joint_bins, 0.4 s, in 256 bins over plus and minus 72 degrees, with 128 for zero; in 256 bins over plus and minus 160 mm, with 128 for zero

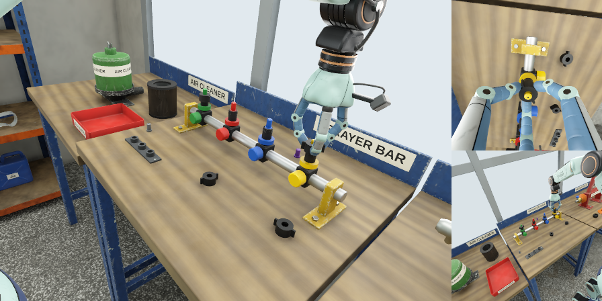R joints 12 37 71 2 64 -166, 581 -127 137, 0 0 -100, -89 45 0, 25, tips 0 -18 145, 19 11 146, -19 11 146. Torso joints 274. Base. Camera 94 -353 395, 62 60 -50, 73 -68 8

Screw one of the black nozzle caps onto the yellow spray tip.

128 129 128 128 127 128 18 128 128 128 127 129 128 129 129 128 128 128 128 128
